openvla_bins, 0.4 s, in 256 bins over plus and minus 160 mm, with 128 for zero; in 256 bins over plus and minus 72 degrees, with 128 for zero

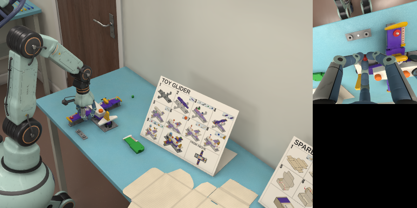R -330 64 2034, 1 82 57, 7 -57 82, 8, tips 0 -11 146, 11 6 146, -10 6 146. Base. Camera 1300, 0 -82 -57

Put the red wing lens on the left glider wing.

75 109 151 128 114 119 0 128 128 128 128 128 128 128 128 128 128 128 128
